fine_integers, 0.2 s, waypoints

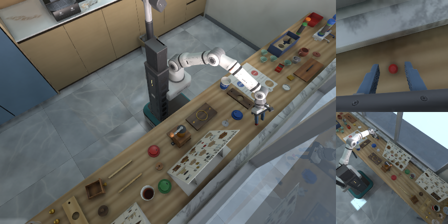R 149 -767 59, -9 -47 -88, -98 20 0, 44. Base. Camera -738 -782 1212, 34 37 -87, 75 -66 1
14900,-76672,5875,17242,-21136,4402,4449,0,0,0

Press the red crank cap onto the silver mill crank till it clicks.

14875,-76597,3862,17287,-21103,4416,4449,-13,0,0
